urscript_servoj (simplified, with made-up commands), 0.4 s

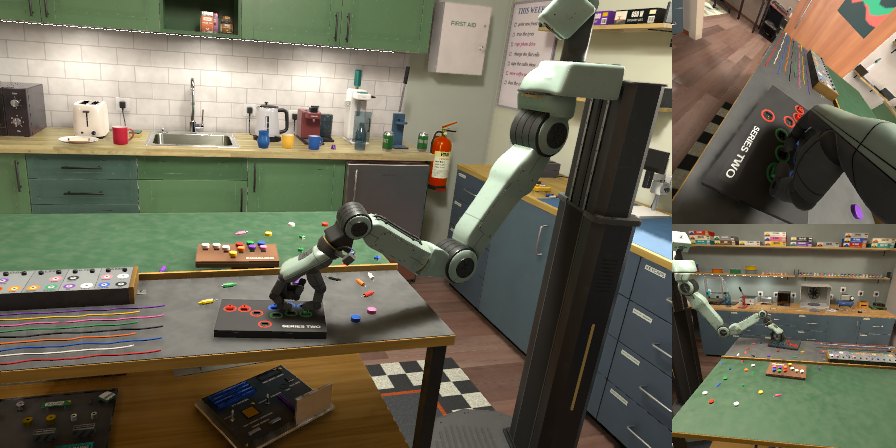R joints -27 27 93 -15 -87 22, 677 261 29, -1 0 -100, 100 2 -1, 11, tips 22 35 127, 24 78 131, 8 52 90, -13 48 80. Torso joints 607. Base. Camera 613 1391 630, -1 -95 -31, -100 -1 7
servoj([-0.4649, 0.4771, 1.6169, -0.2570, -1.5132, 0.3794])
rq_move(231)
set_thumb([0.022, 0.035, 0.127])
set_index([0.024, 0.078, 0.131])
set_middle([0.008, 0.052, 0.090])
set_ring([-0.013, 0.048, 0.080])
set_torso([0.607])
set_base([0.000, 0.000, 0.0000])

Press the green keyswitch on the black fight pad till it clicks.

servoj([-0.4650, 0.4563, 1.5617, -0.2591, -1.4453, 0.3972])
rq_move(228)
set_thumb([0.022, 0.034, 0.129])
set_middle([0.007, 0.052, 0.089])
set_torso([0.606])
